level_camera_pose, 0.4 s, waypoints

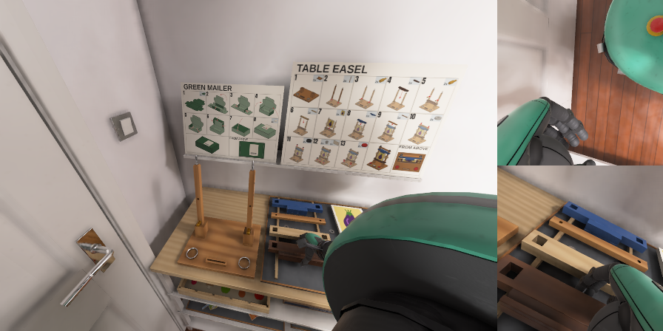R 218 635 369, -24 97 4, 17 0 98, 63, tips 15 7 125, 24 85 125, 6 85 125, -10 40 66, -22 38 59. L -288 969 -306, 27 72 -64, 50 -67 -54, 25, tips 15 -27 124, 21 -67 126, 4 -66 125, -12 -68 122, -27 -70 109. Base. Head -36 31. Camera 1451, 1 53 85, 100 -1 0
R554659342476597504517500598063t500500500i500500500m500500500r500500500l500500500 L428742173527572436550433446025t500500500i500500500m500500500r500500500l500500500 B500500500 E500500

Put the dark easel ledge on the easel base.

R554659342476597504517500598044t500512499i499493500m500493499r500500498l501501499 L428742173527572436551433446025i500500499m500501500l500499500
